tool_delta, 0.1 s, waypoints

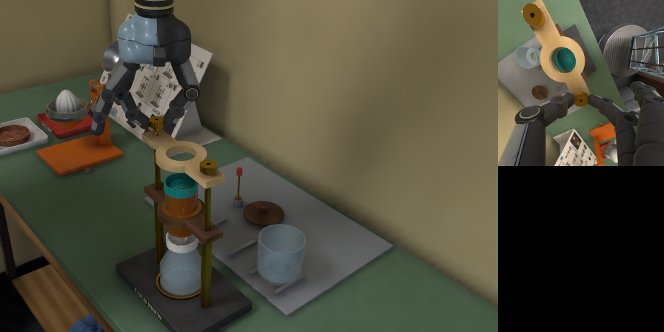R -133 427 868, -1 100 0, -99 -1 -16, 21, tips 0 -23 175, 30 96 176, 0 21 178, -30 103 173. Base. Camera 771, 3 51 86, 100 -6 0

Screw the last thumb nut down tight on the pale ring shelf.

R500500504501500500486t500508497i500500500m500488496r500505496 B500500500
